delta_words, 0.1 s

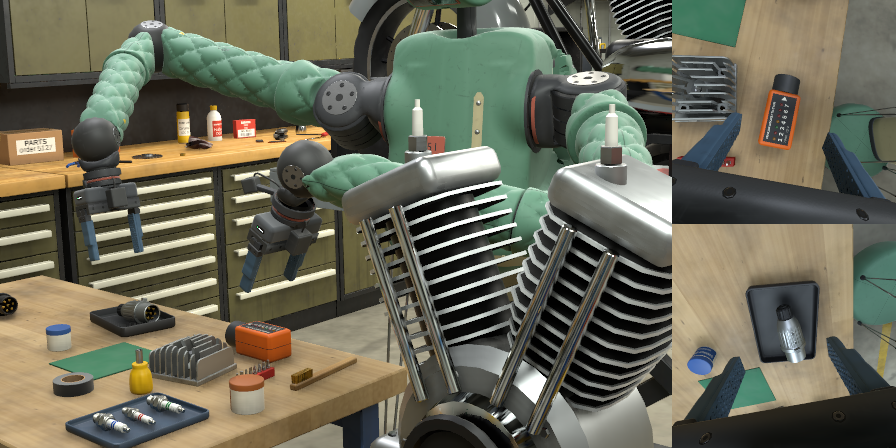R -422 380 1878, 15 98 -16, 71 1 71, 85. L -120 380 1621, -33 89 33, 70 -1 71, 85. Camera 517, -1 18 98, 100 3 0

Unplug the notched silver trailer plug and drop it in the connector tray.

done
